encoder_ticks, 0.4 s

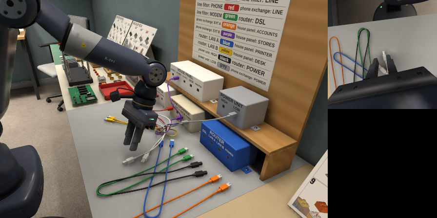R joints 11 36 81 -9 83 158, 448 -111 71, -37 -8 -93, -22 97 0, 25. Torso joints 372. Base. Camera 298 -643 486, 39 79 -48, 90 -44 1
2175,2463,2964,1947,2998,3851,25,372,0,0,2048

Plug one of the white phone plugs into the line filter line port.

2177,2466,2964,1947,2995,3852,25,372,0,0,2048
